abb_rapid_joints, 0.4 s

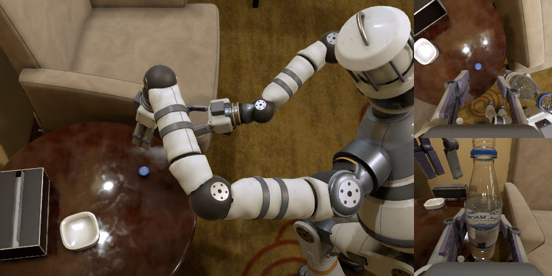R joints 120 -8 76 83 0 43 -83, 527 273 693, 66 72 -22, 74 -68 -1, 60. L joints 160 59 71 85 -82 -94 46, 514 384 778, 19 7 -98, 37 -93 0, 58. Torso joints 221. Camera -56 773 1831, 37 -39 -85, -70 -72 3
T_ROB_R: MoveAbsJ [120.1,-7.8,75.6,82.9,-0.4,43.3,-82.7], vmax, fine, tool0;
T_ROB_R: g_MoveTo 60.1;
T_ROB_L: MoveAbsJ [160.2,58.6,71.1,85.3,-82.1,-94.1,46.2], vmax, fine, tool0;
T_ROB_L: g_MoveTo 57.5;
Set_torso [221.4];

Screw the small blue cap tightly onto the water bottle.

T_ROB_R: MoveAbsJ [120.1,-7.7,75.7,83.1,-0.5,43.5,-82.6], vmax, fine, tool0;
T_ROB_R: g_MoveTo 49.8;
T_ROB_L: MoveAbsJ [150.3,65.1,68.3,91.9,-88.1,-81.6,43.5], vmax, fine, tool0;
